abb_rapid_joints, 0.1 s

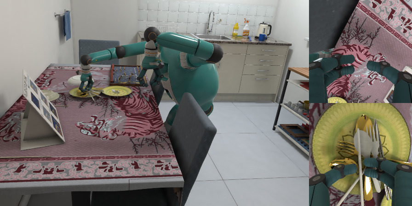R joints 97 33 -61 53 -115 96 -9, 648 -168 38, 2 -21 -98, -68 -72 14, 12, tips 0 -15 129, 12 13 130, -12 14 131. L joints 108 113 -69 99 -71 102 34, 401 498 288, 0 0 -100, 94 34 0, 21, tips 0 20 130, 12 -18 130, -12 -18 130. Torso joints 400. Base. Camera 760 1609 690, -30 -87 -38, -95 31 6
T_ROB_R: MoveAbsJ [96.6,33.3,-60.7,53.1,-115.3,95.6,-8.9], vmax, fine, tool0;
T_ROB_R: g_MoveTo 11.8;
T_ROB_R: Set_thumb [0.0,-15.1,129.4];
T_ROB_R: Set_index [11.5,13.5,130.3];
T_ROB_R: Set_middle [-11.5,14.2,130.8];
T_ROB_L: MoveAbsJ [108.3,113.3,-69.0,98.9,-70.9,102.4,34.2], vmax, fine, tool0;
T_ROB_L: g_MoveTo 21.4;
T_ROB_L: Set_thumb [0.0,20.2,129.7];
T_ROB_L: Set_index [11.5,-18.4,130.3];
T_ROB_L: Set_middle [-11.5,-18.3,130.3];
Set_torso [400.1];
Set_base [0.0,0.0,0.0];

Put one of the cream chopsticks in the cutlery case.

T_ROB_R: MoveAbsJ [96.5,33.1,-60.8,52.9,-115.4,95.3,-9.0], vmax, fine, tool0;
T_ROB_R: g_MoveTo 11.5;
T_ROB_R: Set_thumb [0.0,-15.3,129.5];
T_ROB_R: Set_index [11.5,12.8,129.9];
T_ROB_R: Set_middle [-11.5,14.1,130.8];
T_ROB_L: g_MoveTo 21.5;
T_ROB_L: Set_thumb [0.0,20.7,129.7];
T_ROB_L: Set_index [11.5,-18.5,130.2];
T_ROB_L: Set_middle [-11.5,-18.4,130.3];
